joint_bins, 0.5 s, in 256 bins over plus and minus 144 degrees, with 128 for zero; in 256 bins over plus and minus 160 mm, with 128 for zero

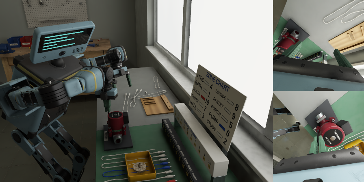R joints 139 20 -95 103 -73 88 -14, 452 -38 163, -1 0 -100, 99 11 -1, 4. L joints 127 54 -73 129 91 -91 51, 446 191 199, 32 -15 -94, 42 91 0, 110. Torso joints 347. Base. Camera 997 -986 737, -33 85 -40, 94 35 -4

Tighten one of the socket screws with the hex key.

133 127 123 129 131 124 184 1 128 128 128 128 128 128 128 255 128 128 128 128
